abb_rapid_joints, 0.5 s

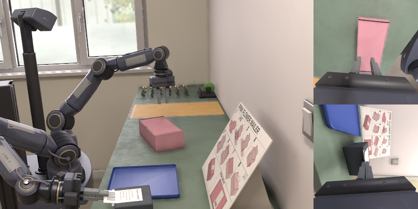R joints -16 -51 -92 109 -138 -46 -33, 175 -608 81, 97 -19 -17, 16 -3 99, 0. L joints -27 49 14 40 -27 103 -53, 540 -7 197, 0 0 -100, -100 -4 0, 28. Torso joints 401. Base. Camera 92 -1599 602, 25 94 -25, 96 -27 -5
T_ROB_R: MoveAbsJ [-15.9,-51.1,-91.8,109.1,-137.7,-46.5,-33.1], vmax, fine, tool0;
T_ROB_R: g_MoveTo 0.1;
T_ROB_L: MoveAbsJ [-27.4,49.4,14.1,40.0,-27.0,103.0,-53.3], vmax, fine, tool0;
T_ROB_L: g_MoveTo 27.7;
Set_torso [400.7];
Set_base [0.0,0.0,0.0];

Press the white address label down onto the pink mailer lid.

T_ROB_R: MoveAbsJ [-7.4,-40.0,-79.9,110.2,-133.6,-49.7,-25.2], vmax, fine, tool0;
T_ROB_R: g_MoveTo 0.6;
